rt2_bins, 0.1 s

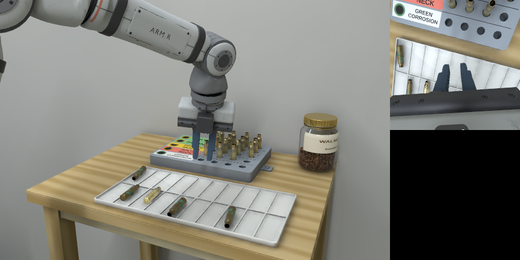R 555 153 78, 5 25 -97, 84 -53 -9, 19. Camera 208 -501 355, 43 86 -29, 89 -45 0

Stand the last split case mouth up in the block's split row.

0 117 128 128 116 136 126 210
